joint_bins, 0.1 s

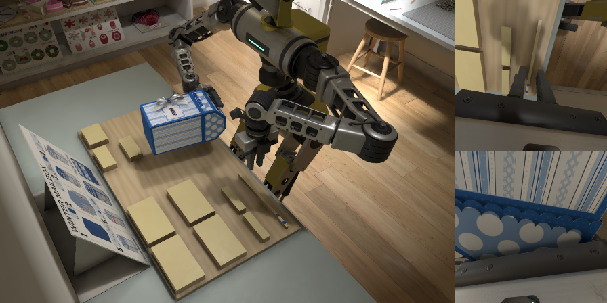R joints 26 50 -67 129 -45 9 -25, 295 32 140, 19 98 1, 38 -7 -92, 105. L joints 90 76 -83 134 -85 95 -37, 308 275 152, -1 0 -100, -100 8 1, 19. Torso joints 380. Base. Camera 854 924 1018, -41 -59 -70, -83 56 2

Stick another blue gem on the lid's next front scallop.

128 128 128 128 128 128 128 162 119 141 123 123 119 118 112 44 128 128 128 128
